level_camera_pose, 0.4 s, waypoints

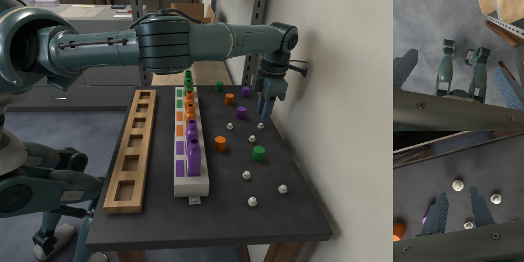R 199 368 572, 0 100 0, 5 0 -100, 32. L -421 101 1006, 0 100 0, 83 0 -56, 110. Base. Camera 420, 2 60 80, 100 -3 0
R550592393500600500505500400032 L395525502500600500583500444110 B500500500

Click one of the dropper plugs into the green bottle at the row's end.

R550600393500600500505500400020
